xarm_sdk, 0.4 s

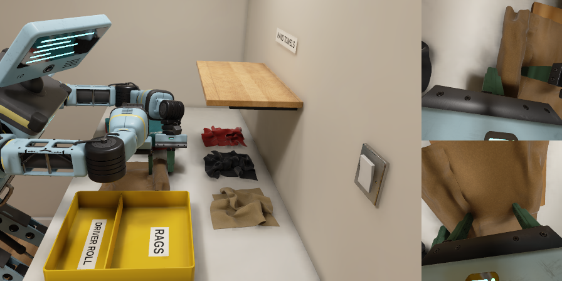R 462 -2 24, 2 1 -100, -100 4 -2, 88. L 581 15 23, -1 -42 -91, -100 1 1, 0. Base. Camera 562 -1191 661, 12 91 -40, 99 -11 5
right.set_servo_cartesian([461.9, -2.3, 24.1, -178.9, 0.6, -92.2])
right.set_gripper_position(680)
left.set_servo_cartesian([581.3, 15.3, 22.9, 179.5, -24.7, -90.1])
left.set_gripper_position(0)
base.move(0.0, 0.0, 0.0)

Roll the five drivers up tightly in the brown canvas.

right.set_servo_cartesian([457.7, -2.2, 20.2, -178.6, 0.1, -92.2])
right.set_gripper_position(685)
left.set_servo_cartesian([581.4, 15.5, 22.8, 179.5, -24.7, -90.1])
left.set_gripper_position(1)
base.move(0.1, 0.0, 0.0)
